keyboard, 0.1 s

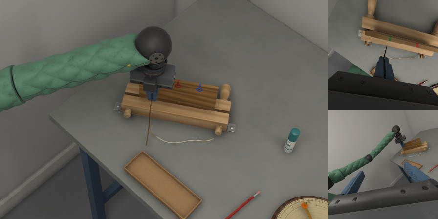R 79 955 260, -44 18 88, 86 37 36, 110. L 8 1202 851, 0 100 0, 98 0 -20, 2. Camera 2165, 3 83 56, 100 -3 0

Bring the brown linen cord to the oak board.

L> d1 w3 z2
